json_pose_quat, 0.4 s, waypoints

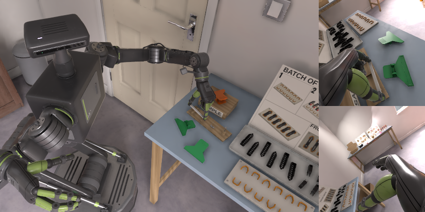R 224 -405 336, 85 46 -27, 49 -87 6, 96, tips 15 -12 123, 21 106 124, 4 106 125, -13 107 122, -28 104 102. L 525 129 57, -18 -19 -97, -71 70 0, 61, tips 15 5 124, 15 -98 126, 6 -43 72, -10 -40 64, -21 -40 58. Base. Camera 447 -649 892, -8 68 -73, 98 17 5
{"right": {"position": [0.224, -0.405, 0.336], "rotation": [0.128, -0.767, -0.220, -0.589], "gripper": 0.096, "thumb": [0.015, -0.012, 0.123], "index": [0.021, 0.106, 0.124], "middle": [0.004, 0.106, 0.125], "ring": [-0.013, 0.107, 0.122], "little": [-0.028, 0.104, 0.102]}, "left": {"position": [0.525, 0.129, 0.057], "rotation": [0.121, 0.383, -0.915, 0.052], "gripper": 0.061, "thumb": [0.015, 0.005, 0.124], "index": [0.015, -0.098, 0.126], "middle": [0.006, -0.043, 0.072], "ring": [-0.010, -0.040, 0.064], "little": [-0.021, -0.040, 0.058]}, "base": [0.000, 0.000, 0.000]}

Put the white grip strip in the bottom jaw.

{"left": {"position": [0.488, 0.087, 0.048], "rotation": [0.124, 0.270, -0.954, 0.036], "gripper": 0.057, "thumb": [0.015, 0.004, 0.125], "index": [0.015, -0.095, 0.126], "little": [-0.021, -0.039, 0.058]}, "base": [0.000, 0.000, -0.001]}
